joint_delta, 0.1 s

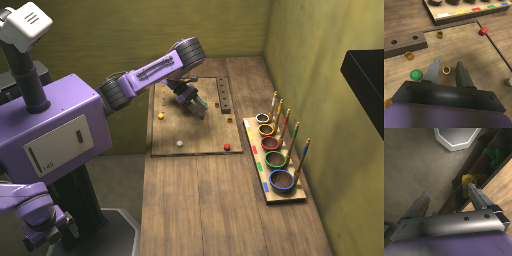R joints 158 40 38 133 -30 -76 81, 355 -161 182, 0 0 -100, 0 100 0, 94. L joints 134 46 -85 125 142 -107 55, 136 608 54, 72 25 -64, 33 -94 0, 40. Torso joints 695. Base. Camera 930 -194 1058, -52 49 -70, 68 73 0

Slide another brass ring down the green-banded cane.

R500500500500500500500500 L494528526484506516475500
